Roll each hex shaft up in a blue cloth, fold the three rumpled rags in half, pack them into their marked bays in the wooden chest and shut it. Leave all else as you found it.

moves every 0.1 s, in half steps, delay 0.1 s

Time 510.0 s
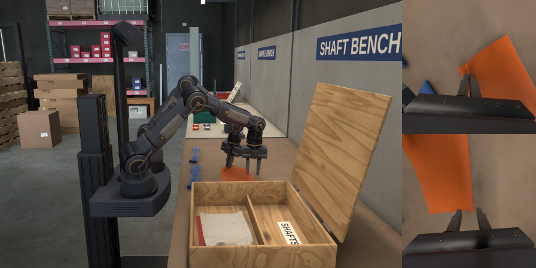C514 R556629586497600500600503493034e491539558 L534637637479596518573527437004e485534638

L501490498519500521500
L502490496519500521500
L502492496517500520500
L501496498512500513500
hold
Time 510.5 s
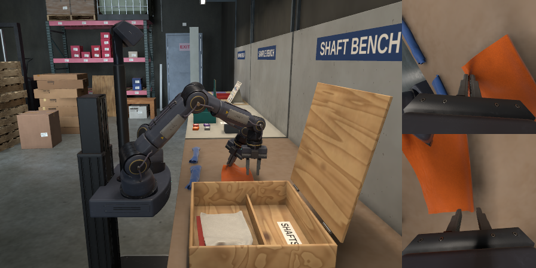C514 R556629586497600500600503493034e491539558 L535635636463587532566549443004e491542631

L497498501
hold
hold
hold
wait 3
L496502503505500507500
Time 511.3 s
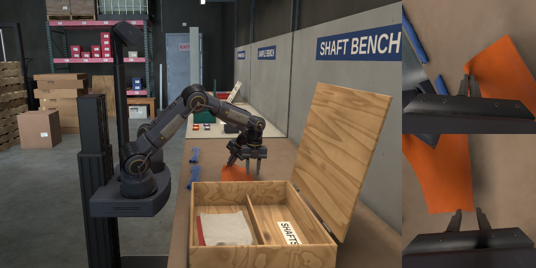C514 R556629586497600500600503493034e491539558 L534635636462586533565550443004e491542631

L493504505512500513500
L493508505514500516500
L494506504514500516500
L494506504512500515500
L496508503510502512500
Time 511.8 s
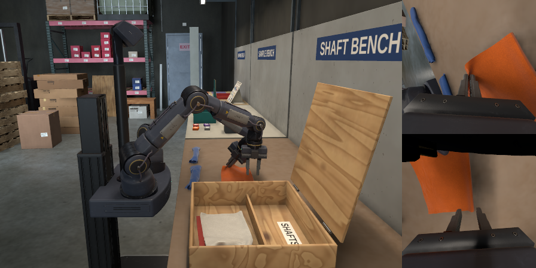C514 R556629586497600500600503493034e491539558 L533637637451577542558564449004e496550627

L498510499506500505500
L501512498504500502500
L502510496499500497500
L502510496497500496500
L502508496491500491500
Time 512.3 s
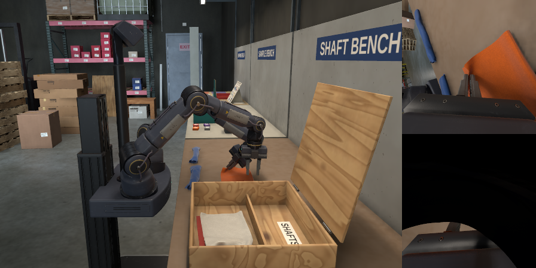C514 R556629586497600501600503493034e491539558 L534640637450575544556566451004e498553625

L504508497487500486500
L504504497486500484500
L503504495488500485500
L502502496492500489500
L498500499496500495500
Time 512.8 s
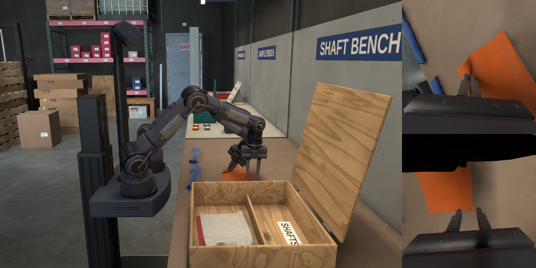C514 R556629586497600501600503493034e491539558 L535642636459584536563554444004e495548628

hold
hold
hold
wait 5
L500500500493500492500
L500500500488500485500
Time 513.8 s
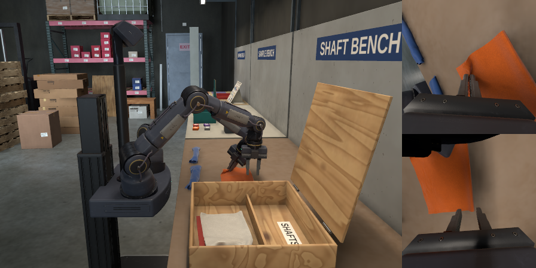C514 R556629586497600501600503493034e491539558 L535642636461586533564551443004e494546629

L498500499483500480506
L497502501481500479500
L497502501481500479500
L497500501483500480500
L497500501483500480500
